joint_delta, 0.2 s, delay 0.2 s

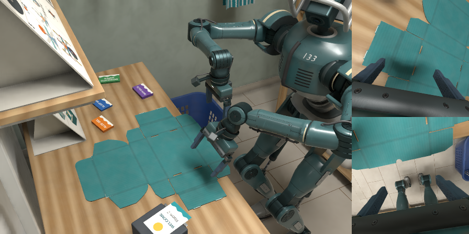R joints 93 22 -82 101 -85 98 -100, 415 -37 976, 0 0 -100, 0 -100 0, 110. L joints 100 41 -101 100 -103 62 -106, 562 143 945, 45 -16 -88, 11 -97 24, 110. Torso joints 344. Base. Camera 996 892 1840, -31 -70 -64, -91 42 -2

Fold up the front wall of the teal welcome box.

R498501499501499499500500 L520480474490481502506500 B500500500
